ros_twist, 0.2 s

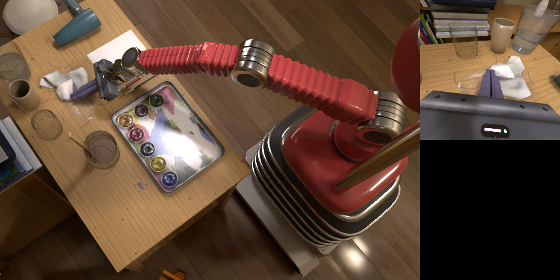R 716 642 744, 32 77 -55, 92 -39 0, 2. Camera 2 733 2126, 22 -25 -94, -61 -79 7

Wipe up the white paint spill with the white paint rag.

twist: {linear: {x: -0.051, y: 0.005, z: 0.004}, angular: {x: -0.05, y: -0.01, z: 0.07}}
gripper: {position: 0.000}
